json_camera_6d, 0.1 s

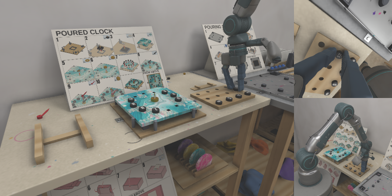R 383 -43 758, 16 95 25, 71 7 -70, 20. Base. Camera 280, -2 -92 -39
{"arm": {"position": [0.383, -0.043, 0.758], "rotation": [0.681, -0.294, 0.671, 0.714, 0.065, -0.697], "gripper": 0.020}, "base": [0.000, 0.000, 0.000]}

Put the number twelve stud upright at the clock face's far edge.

{"arm": {"position": [0.381, -0.057, 0.752], "rotation": [0.681, -0.294, 0.671, 0.714, 0.065, -0.697], "gripper": 0.000}, "base": [0.000, 0.000, 0.000]}
